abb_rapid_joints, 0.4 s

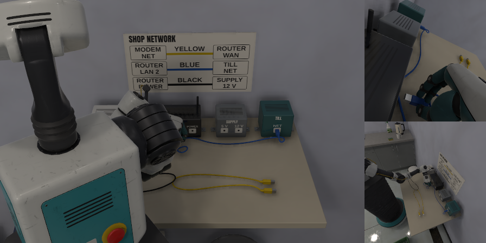R joints 33 17 50 -31 -102 125, 439 -520 41, 3 -26 -96, -71 -69 17, 7, tips 14 35 124, 24 58 126, 6 57 125, -10 43 55, -22 42 50. Torso joints 444. Base. Camera -584 135 994, 67 -45 -59, -56 -83 -2
MoveAbsJ [32.8,16.8,50.4,-30.7,-102.2,125.4], vmax, fine, tool0;
g_MoveTo 7.3;
Set_thumb [14.2,35.0,124.4];
Set_index [24.2,57.8,125.7];
Set_middle [6.0,56.7,125.0];
Set_ring [-10.1,43.1,55.3];
Set_little [-22.2,41.5,50.4];
Set_torso [443.9];
Set_base [0.0,0.0,0.0];

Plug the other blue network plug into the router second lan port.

MoveAbsJ [34.5,16.9,47.2,-30.9,-100.6,125.4], vmax, fine, tool0;
g_MoveTo 0.0;
Set_thumb [16.4,53.3,118.2];
Set_index [22.4,48.9,122.3];
Set_middle [5.6,48.0,121.1];
Set_ring [-10.3,42.6,55.7];
Set_little [-21.9,41.5,50.3];
Set_base [0.1,0.1,0.0];
